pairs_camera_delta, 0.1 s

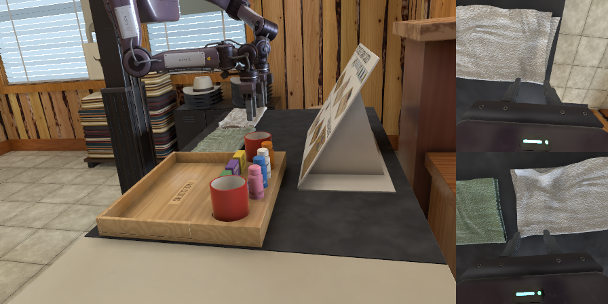R 83 -129 1263, 9 94 33, 26 -34 90, 47. L 141 -200 1454, 9 94 33, 26 -34 90, 47. Base. Camera 341, -9 -94 -33

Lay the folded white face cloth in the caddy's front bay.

R: position x=+6 y=+7 z=+1 rotation rx=+0.0 ry=+0.1 rz=-0.2 | L: position x=+6 y=+8 z=+1 rotation rx=-0.1 ry=+0.0 rz=-0.1
